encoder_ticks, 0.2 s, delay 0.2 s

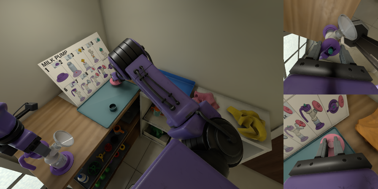R joints 112 0 -25 78 -64 24 -110, 695 -415 810, 70 -10 -71, -19 -98 -5, 22. L joints 101 34 84 103 65 107 -31, 471 81 937, 1 0 -100, -91 -41 0, 58. Torso joints 690. Base. Camera 104 -56 1403, 45 -47 -76, -72 -69 0
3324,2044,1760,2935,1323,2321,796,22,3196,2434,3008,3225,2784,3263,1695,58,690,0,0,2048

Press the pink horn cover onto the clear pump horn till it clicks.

3512,2138,1860,3062,976,2369,1355,9,3192,2434,3006,3224,2783,3260,1695,45,689,0,0,2048
